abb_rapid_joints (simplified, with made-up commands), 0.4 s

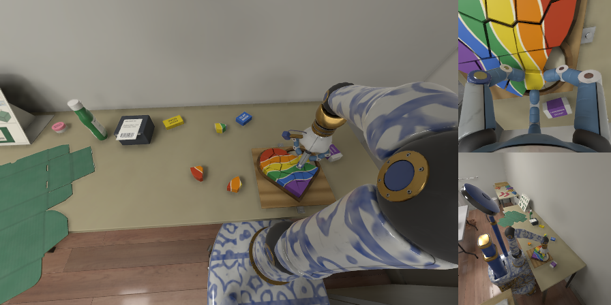R joints -15 -8 -39 126 -5 61 19, 328 -134 39, 0 0 -100, 77 -63 0, 34, tips 0 -26 132, 21 12 132, -22 12 132. Torso joints 242. Base. Camera 13 146 535, 59 -4 -81, -6 -100 0
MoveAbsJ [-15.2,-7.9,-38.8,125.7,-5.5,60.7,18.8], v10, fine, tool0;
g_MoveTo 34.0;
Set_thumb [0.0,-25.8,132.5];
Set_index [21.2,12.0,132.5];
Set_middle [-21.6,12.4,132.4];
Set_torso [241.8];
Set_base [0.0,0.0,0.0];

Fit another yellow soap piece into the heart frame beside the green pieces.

MoveAbsJ [-15.2,-7.5,-38.9,126.1,-5.2,59.8,18.5], v20, fine, tool0;
g_MoveTo 19.3;
Set_thumb [0.0,-24.8,131.5];
Set_index [19.7,11.0,131.5];
Set_middle [-20.1,10.9,131.4];
Set_base [-0.1,0.1,0.0];
